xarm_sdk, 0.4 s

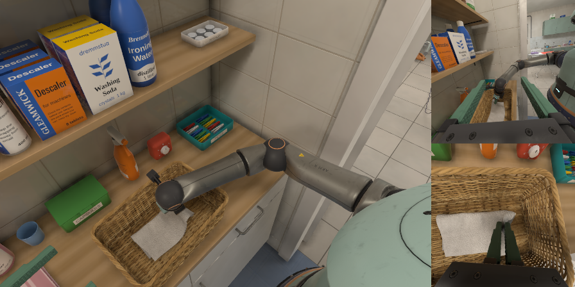R 546 -31 969, 36 -25 -90, -19 -96 19, 6. L 388 256 1314, 19 -98 -7, -98 -18 -4, 80. Camera 141 200 1725, 48 -49 -73, -72 -69 -1
right.set_servo_cartesian([546.1, -31.4, 969.4, 168.1, -23.2, -6.1])
right.set_gripper_position(67)
left.set_servo_cartesian([388.0, 256.3, 1313.6, -150.0, -85.4, -109.4])
left.set_gripper_position(850)

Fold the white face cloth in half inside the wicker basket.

right.set_servo_cartesian([547.4, -59.5, 931.2, 165.3, -22.9, -4.3])
right.set_gripper_position(60)
left.set_servo_cartesian([387.9, 256.3, 1313.6, -150.0, -85.4, -109.4])
